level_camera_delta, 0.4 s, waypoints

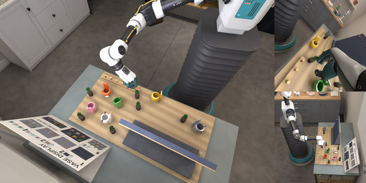R -51 783 501, -5 99 -12, 91 -1 -42, 25, tips 15 27 124, 24 67 126, 6 66 126, -10 40 66, -21 39 60. Base. Camera 914, -1 86 50, 100 1 0

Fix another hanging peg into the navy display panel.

R493553554513504494501t500499500r500500500l499500500 B500500500
